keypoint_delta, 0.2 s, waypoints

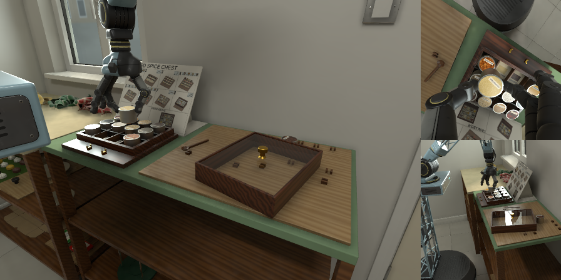R -279 219 783, -3 100 -1, -100 -3 2, 48, tips 0 -37 175, 30 98 175, 0 34 178, -30 96 175. Base. Camera 381, 0 40 92, 100 0 0

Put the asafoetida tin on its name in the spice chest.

R461520510483500512514500485t500532488i500500500m500452479r500500500
